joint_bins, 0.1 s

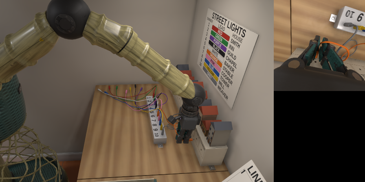R joints 128 15 -7 76 -4 -52 4, 864 -442 80, -3 2 -100, 30 95 1, 9. Torso joints 559. Base. Camera 483 -939 718, 27 79 -55, 95 -32 1

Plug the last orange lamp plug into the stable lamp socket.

126 128 128 125 128 123 128 1 128 128 128 128
